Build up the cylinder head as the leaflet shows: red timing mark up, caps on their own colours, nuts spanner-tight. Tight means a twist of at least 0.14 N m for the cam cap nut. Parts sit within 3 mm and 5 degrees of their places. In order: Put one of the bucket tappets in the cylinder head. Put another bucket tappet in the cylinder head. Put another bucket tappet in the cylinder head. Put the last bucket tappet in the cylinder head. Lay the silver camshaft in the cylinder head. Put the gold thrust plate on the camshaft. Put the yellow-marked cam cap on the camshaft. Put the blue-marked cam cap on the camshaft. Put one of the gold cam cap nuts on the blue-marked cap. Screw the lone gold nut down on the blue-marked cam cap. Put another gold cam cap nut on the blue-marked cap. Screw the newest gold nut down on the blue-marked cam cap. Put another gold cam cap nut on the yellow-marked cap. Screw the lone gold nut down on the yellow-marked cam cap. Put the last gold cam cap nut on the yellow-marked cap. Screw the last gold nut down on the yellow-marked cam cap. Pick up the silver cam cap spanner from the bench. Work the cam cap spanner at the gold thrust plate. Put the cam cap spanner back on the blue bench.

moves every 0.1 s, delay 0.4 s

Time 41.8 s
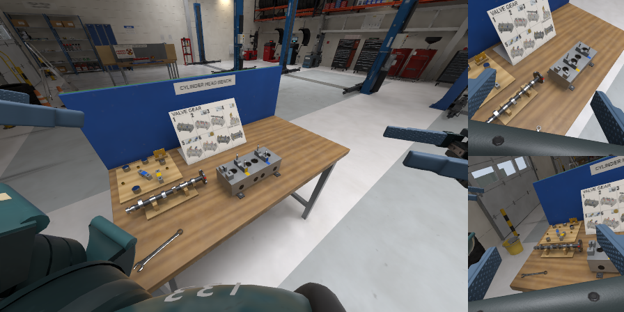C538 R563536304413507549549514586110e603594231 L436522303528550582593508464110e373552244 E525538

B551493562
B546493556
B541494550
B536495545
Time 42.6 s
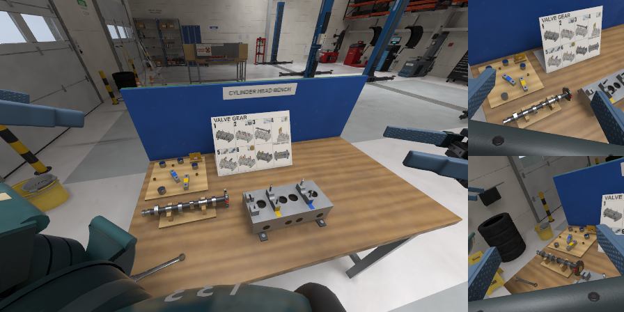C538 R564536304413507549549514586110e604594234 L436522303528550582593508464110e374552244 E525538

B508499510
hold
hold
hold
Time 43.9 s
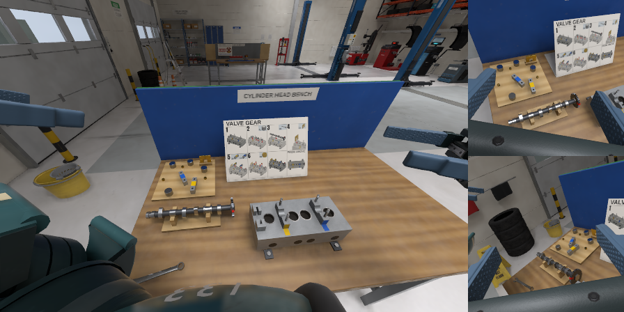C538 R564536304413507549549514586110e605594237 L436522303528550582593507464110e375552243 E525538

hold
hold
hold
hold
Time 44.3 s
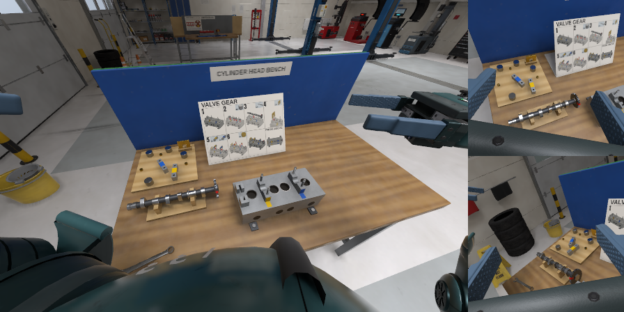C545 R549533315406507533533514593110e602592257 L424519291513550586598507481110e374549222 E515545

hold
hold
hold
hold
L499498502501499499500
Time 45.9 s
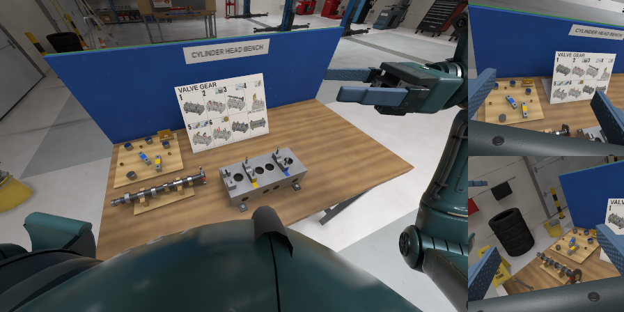C549 R542532320403507524525514596110e600590266 L414509295501534594600492502110e375547212 E510549

L482471520520495491500e500498499
L484473519520498493500e501498497
L487476518520500495500e502497495
L492479516519502497500e501497497
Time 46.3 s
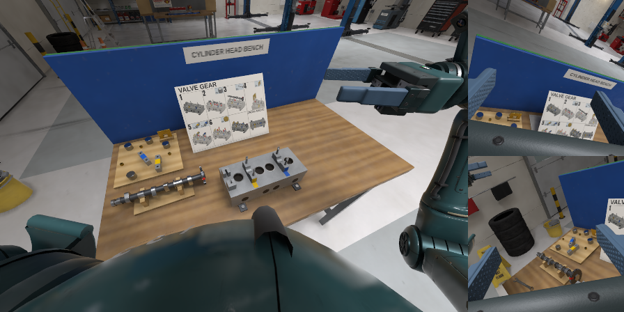C549 R542532320403507524525514596110e600590266 L406498305493512599596475510110e376545211 E510549

L498484515518505499500e501497496
L504490514515508501500e501496497
L510498513512511503500e501497498
L516506513508514505500e500498498
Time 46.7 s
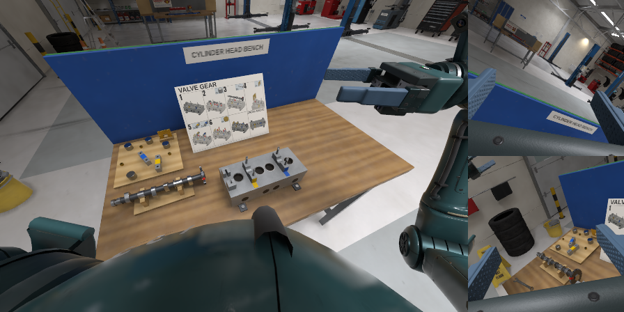C549 R542532320403507524525514596110e600590266 L399487313489484598593463505110e376544210 E510549

Re500501500 L521516512504516507500e501496497
L525526512500517508500e501496497
L528537510496518509500
Re500500500 L529547508491520510500e501495497
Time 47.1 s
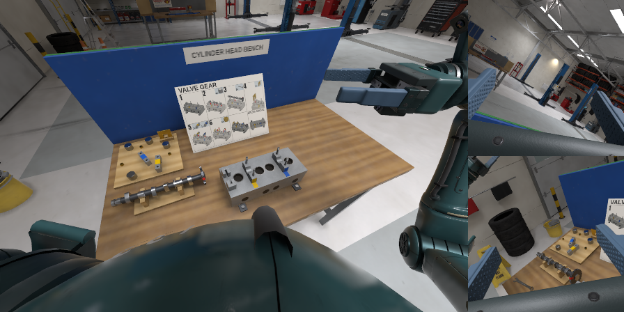C549 R542532320403507524525514596110e600590266 L400482319500463593592464486110e376542209 E510549

Re500500500 L527555505487519510500e502493496
L525563502482518510500e501492496
L522567497479517510500e501493498
Re500499500 L518571493477516510500e501494498
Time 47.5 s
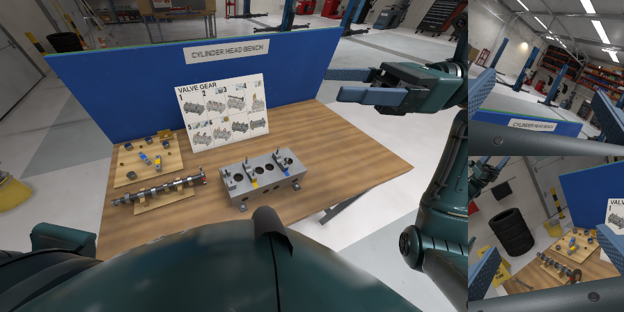C549 R542532320403507524525514596110e600590266 L410493324527464589589474463110e377541209 E510549

Re500500499 L513572489476514510500e501494498
L508571484475511510500e501496497
L504568481474509510500e500496498
L501563478475507509500e501495498
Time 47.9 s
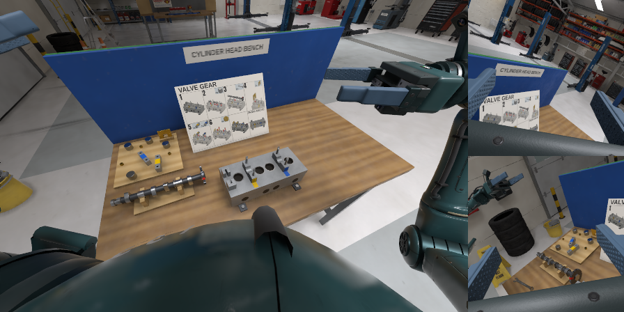C549 R542532319403507524525514596110e600590266 L421518325553490584580475446110e377539207 E510549

L497557477477506508500e501493499
L495551476478505508500e500496499
L494543477480504508500e500495500
L493535480484502507500e500497500
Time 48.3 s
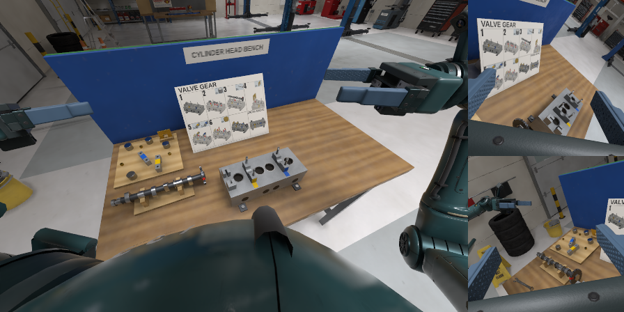C549 R542532320403507524525514596110e600591266 L425548319566526571575465443110e378538206 E510549

L494529482486501505500e501498500
Re500500501 L495521486490501504500e500497500
L496515490493501503500e500499500
L498506495496500502500e500498500
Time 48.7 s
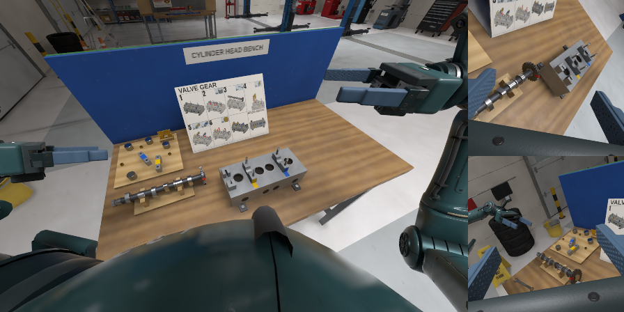C549 R542532320403507524525513596110e600590266 L424569309566552553575456450110e378536206 E510549

L499503498498500501500
hold
hold
hold
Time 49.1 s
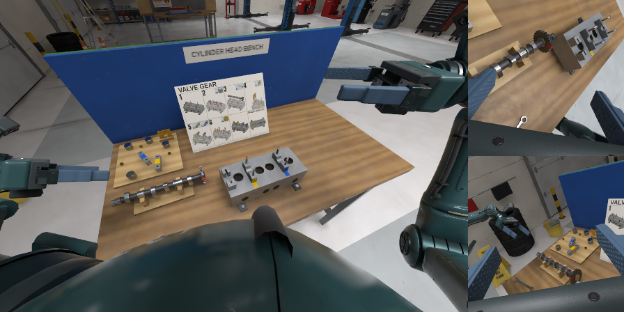C549 R542532320403507524525513596110e600590266 L421579303564564543577453456110e379536205 E510549

R511500498499505497460 L500503511500499501460
R524501496498512493460 L500508523499498502460
R536505494496520488460 L500516536499496505460
R542509494493526485460 L499522544498495507460
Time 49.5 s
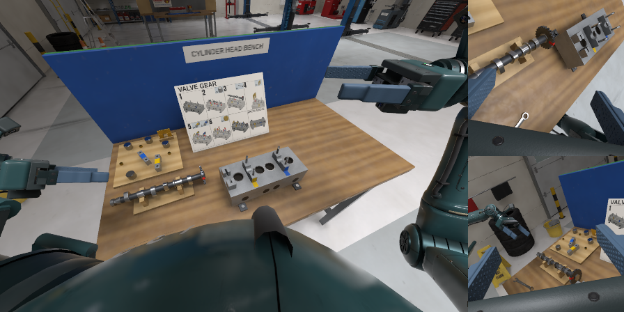C549 R542531320403507524525514596110e600590267 L421578302563565542577453457110e378535205 E510549

R543511494491529485500e533480465 L498526547497494509460
R541511494489530485500e529477468 L497528549497493510464e487500558
R540511494487530486500 L497528549497492510500e492507559
R539510493486530487500 L497528549497491511500e496511557
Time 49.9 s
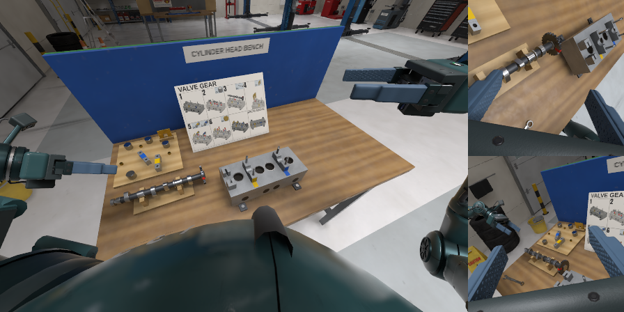C549 R550532318410518539541513590090e608587261 L421582311559568543580455460091e374533215 E510549

R538510493485530489500 L497528549496490511500
R538510492484530491500 L497527548495491511500
R538510490482530493500 L496527548495491512500
R537509489482530495500e517452483 L496527548495491512500
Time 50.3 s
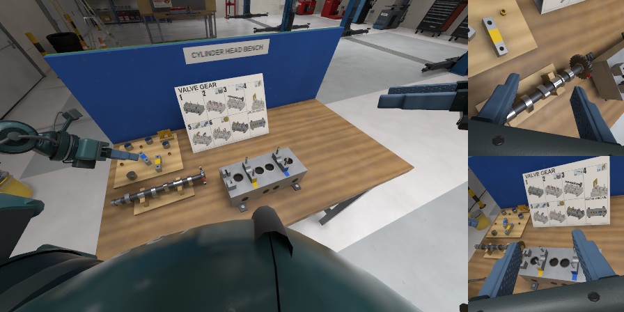C549 R568537316440543567578512562059e621578247 L420594331546577544588465469055e368533239 E510549

R537508488482530496500e514449482 L496527548495491511500
R538509486481530498500e509456487 L496527548495491510500
R539509485481530501500e504470496 L496527547495492510500
R539510485481530503500e502480501 L497526546495492509500
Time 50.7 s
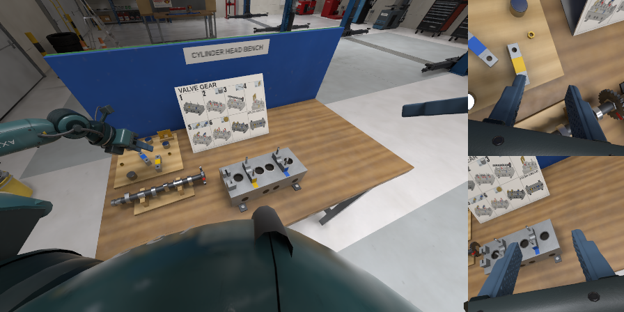C549 R584542312479566572597509521059e631562239 L418606351528586543596478483046e369540263 E510549

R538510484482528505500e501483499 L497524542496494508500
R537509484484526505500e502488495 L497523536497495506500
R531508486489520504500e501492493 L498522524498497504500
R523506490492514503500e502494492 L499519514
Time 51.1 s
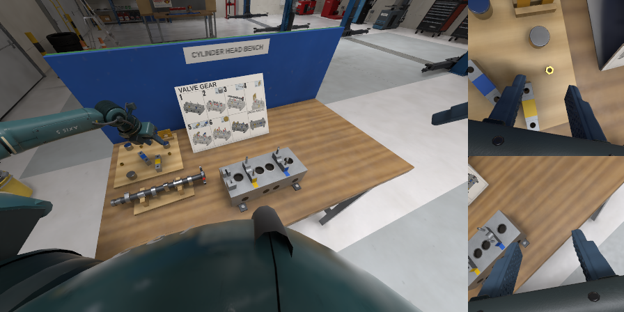C549 R602545306512585551595504470059e635543234 L416618373508592537600492497046e383549290 E510549

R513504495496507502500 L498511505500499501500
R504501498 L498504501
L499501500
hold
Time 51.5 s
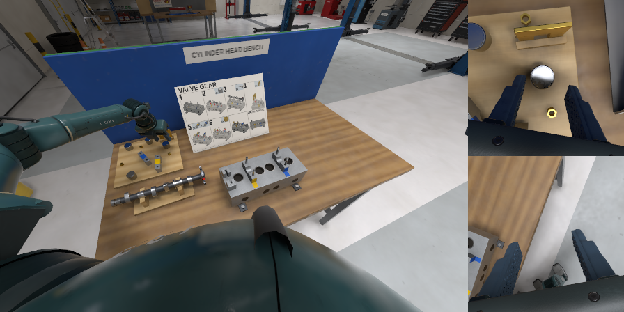C549 R615549301520594528581501441059e635539232 L416627386500594533600499503046e392554300 E510549

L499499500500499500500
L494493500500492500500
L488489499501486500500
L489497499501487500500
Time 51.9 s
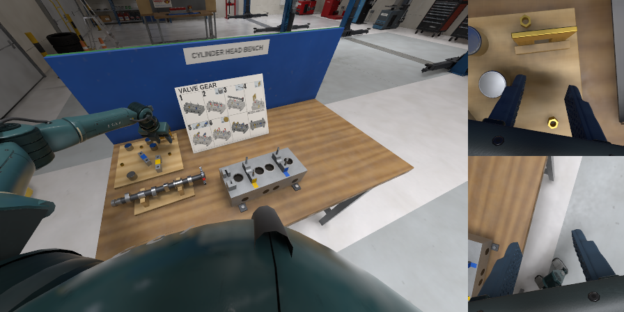C549 R618550299520595524577500436059e635539230 L415631387499594533600500504046e394555301 E510549

L492508498500492500500
L496509499
hold
hold
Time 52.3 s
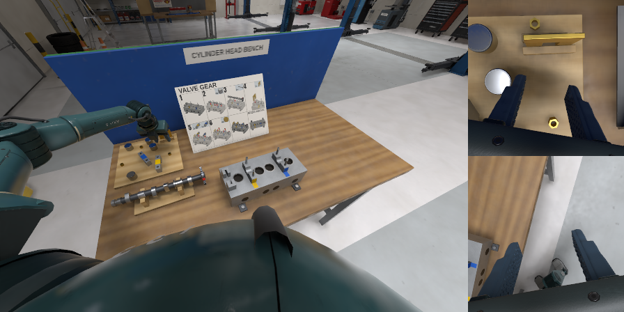C549 R618550299520595524577500436059e635539230 L413628387496594534599500514046e393554301 E510549

hold
L492496498
L483492496
R500500500 L475491494
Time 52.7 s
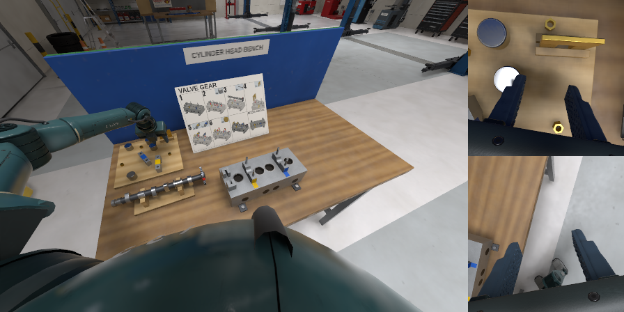C549 R618550299520595524577500436059e635539230 L411630387493594533598500521046e393555301 E510549

L474495493
L480504494
L489511496
L497509499
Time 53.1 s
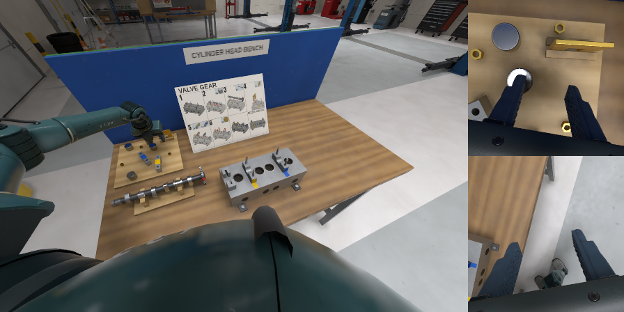C549 R618550300520595524577500436059e635539230 L406628385493594533598500521046e391554299 E510549

hold
L500500500
hold
L500501500
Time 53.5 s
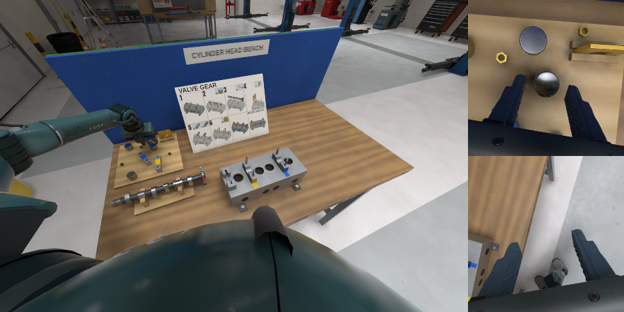C549 R618550300520595524577500436059e636539230 L399630383493594533598500521046e388554296 E510549

L501507501
L502513501
L502514501
L501510501
L501506500
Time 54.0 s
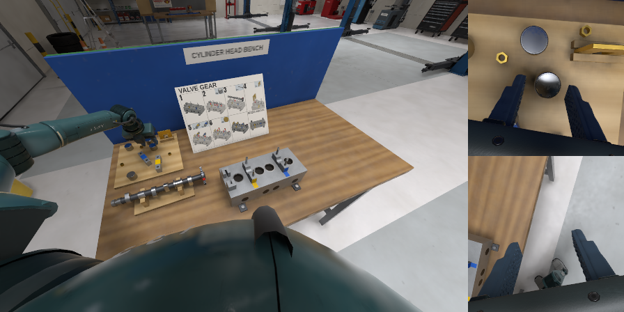C549 R618550300520595524577500436059e635539230 L399631383493594533598500521046e388554296 E510549

hold
hold
hold
L500499500499500501460
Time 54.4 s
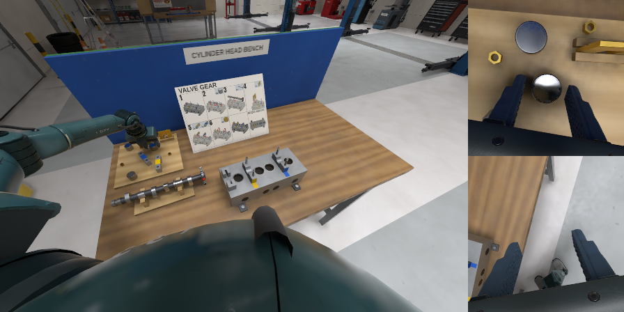C549 R618550300520595524577500436059e636539230 L400636384493594533598500521046e390556297 E510549

L500500500499500500460
L500500501500500500460
L499500500500500500463
L500500500
hold
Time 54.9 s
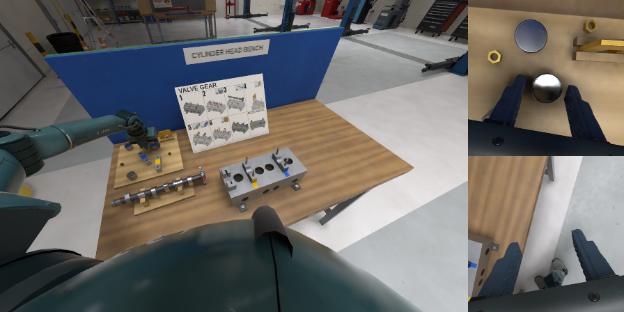C549 R618550300520595524577500436059e636539230 L400636384493594532598500521041e390557298 E510549

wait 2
L502486499
L505471499500501500500
L515458498500504500500
L525454498500508500500
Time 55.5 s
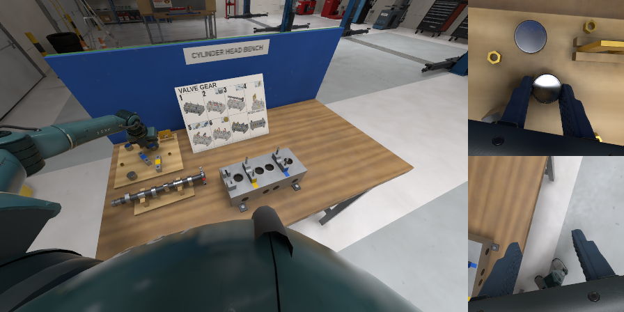C549 R618550300520595524577500436059e635539230 L400636384493594532598500521032e391557298 E510549

L532451498500511500500
L534452498500512500500
L537453497500513500500
L538455497500514500500
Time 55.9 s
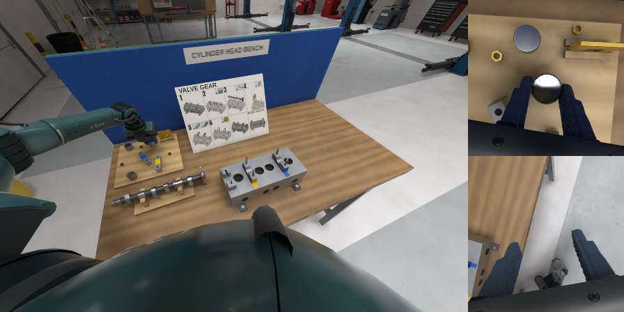C549 R618550300520595524577500436059e636539230 L403626383494594533598500518032e388553296 E510549

L542459495500515500500
L547465493500516499500e507487509
L552475490499517499500
L555484487499517500500
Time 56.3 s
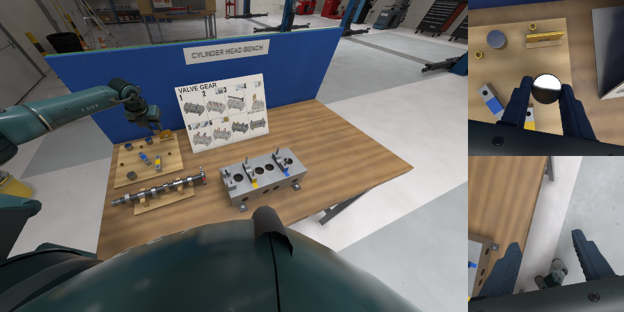C549 R618550300520595524577500436059e636539230 L416606382499594534600501502032e387547296 E510549

L557492485500517500500
L557497483500517500500
L557500480500518500500
L556500479500518499500
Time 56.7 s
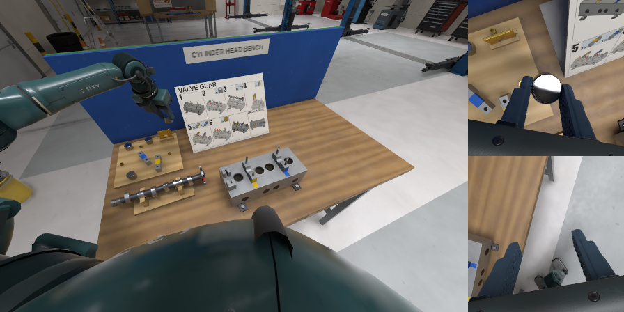C549 R618549300520595524577500436059e635539231 L436591380507594533598500479032e390541300 E510549

L555500477500518499500
L554500475500517500500e522499515
L554500473500517500500e524497515
Re501499498 L553499472500517500500
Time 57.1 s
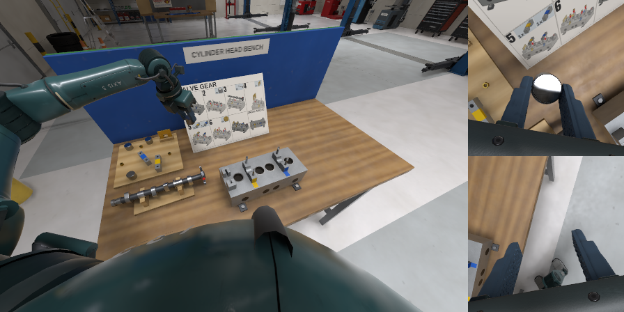C549 R618549300520595524577500436059e635539231 L459589373514594530589501455032e397541306 E510549

L551500470500517500500
L551501470500516499500
L550507470499515499500
L548513470499514500500
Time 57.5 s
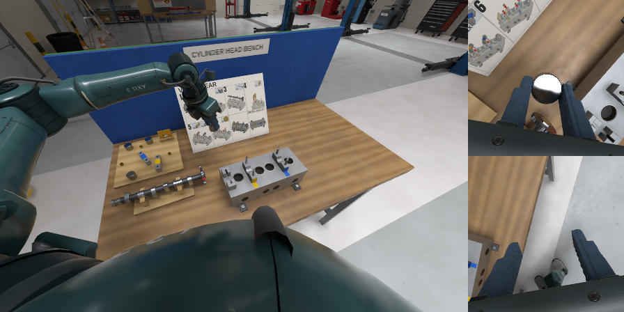C549 R618549300520595524577500436059e635539231 L482589363521594526575501434032e406541312 E510549

L544524472500513500500
L538533475500512499500
L528538479500511499500
L521538484500509500500
